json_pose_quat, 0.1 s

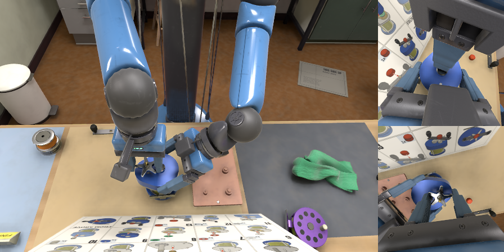R 545 -8 116, 0 0 -100, 9 -100 0, 49. L 538 26 79, 25 -75 -62, -95 -32 0, 86. Base. Camera 797 95 600, -61 -3 -79, -10 99 4
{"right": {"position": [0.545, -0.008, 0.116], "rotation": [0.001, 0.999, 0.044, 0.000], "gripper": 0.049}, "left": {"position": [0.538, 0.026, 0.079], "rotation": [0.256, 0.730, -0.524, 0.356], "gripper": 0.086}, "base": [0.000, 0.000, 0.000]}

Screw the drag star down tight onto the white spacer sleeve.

{"right": {"position": [0.544, -0.008, 0.116], "rotation": [0.001, 0.988, -0.156, 0.000], "gripper": 0.041}, "left": {"rotation": [0.256, 0.731, -0.524, 0.355], "gripper": 0.078}}
